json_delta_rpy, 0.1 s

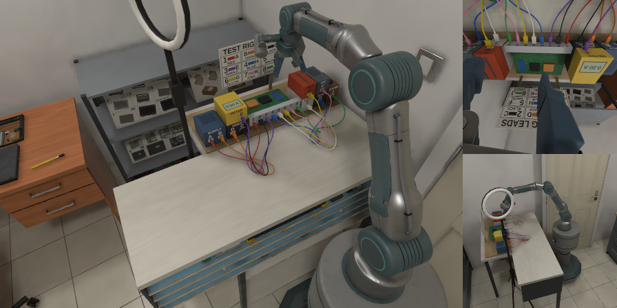R 698 -85 280, 36 -5 -93, 29 96 6, 85. Base. Camera -95 472 873, 63 -27 -73, -45 -89 -6

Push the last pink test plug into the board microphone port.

{"done": true}
